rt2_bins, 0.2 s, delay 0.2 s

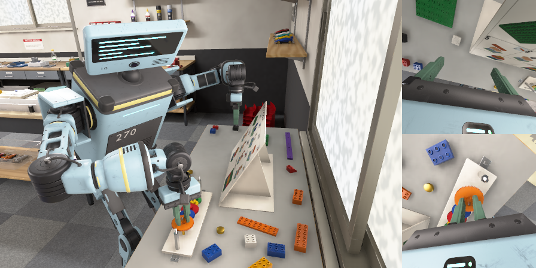R 543 -154 72, 0 0 -100, -33 -94 0, 18. L 331 402 182, 1 0 -100, 56 -83 0, 110. Base. Camera 1050 -571 638, -64 65 -41, 73 68 -5

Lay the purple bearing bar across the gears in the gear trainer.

0 128 121 150 128 128 128 178 122 149 120 128 128 177 141 128 128 128
